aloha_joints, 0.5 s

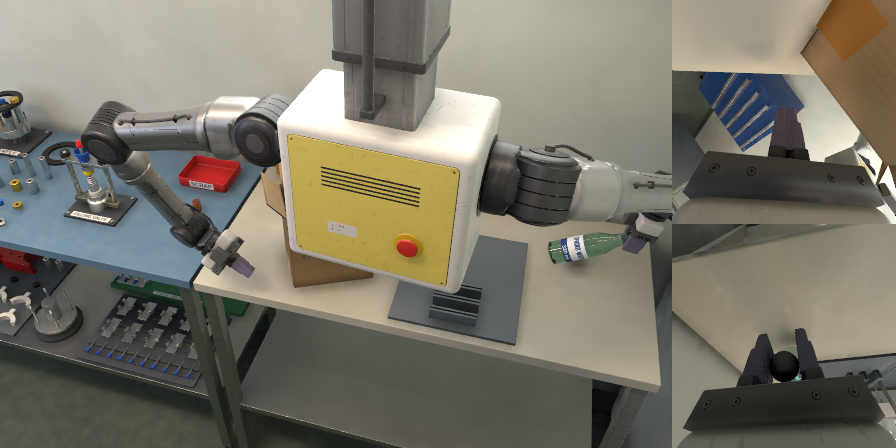R joints 66 52 -103 62 106 -55 86, 530 -458 961, -2 20 -98, -99 -11 0, 29. L joints -6 81 -69 98 -16 43 148, 127 390 940, -1 -85 -53, 57 -44 69, 0. Torso joints 571. Base. Camera -794 -253 2039, 69 30 -66, 38 -92 -3
[-0.106, 1.414, -1.197, 1.715, -0.287, 0.756, 2.589, 0.00, 1.144, 0.915, -1.793, 1.084, 1.845, -0.953, 1.503, 0.31, 0.571, 0.000, 0.000, 0.000]

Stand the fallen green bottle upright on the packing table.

[-0.105, 1.411, -1.198, 1.712, -0.288, 0.756, 2.589, 0.00, 1.261, 0.991, -1.827, 1.261, 1.795, -1.003, 1.630, 0.24, 0.572, 0.000, 0.000, 0.000]
